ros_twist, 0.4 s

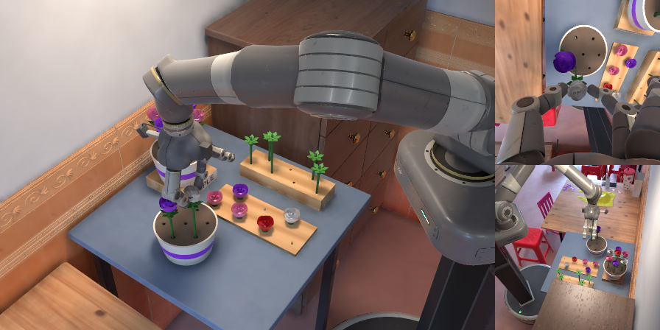R 566 -163 1014, -6 -5 -100, -60 -80 7, 34, tips 0 -29 176, 30 121 160, 0 28 178, -30 120 161. Base. Camera 574 713 1827, -11 -75 -65, -99 15 0

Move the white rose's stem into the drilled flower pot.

twist: {linear: {x: 0.001, y: 0.001, z: -0.047}, angular: {x: -0.04, y: 0.02, z: 0.00}}
gripper: {position: 0.031}
thumb: {thumb_x: 0.000, thumb_y: 0.000, thumb_z: 0.000}
index: {index_x: 0.000, index_y: 0.000, index_z: 0.000}
middle: {middle_x: 0.000, middle_y: 0.000, middle_z: 0.000}
ring: {ring_x: 0.000, ring_y: 0.000, ring_z: 0.000}
cmd_vel: {linear: {x: 0.000, y: 0.000}, angular: {z: 0.000}}
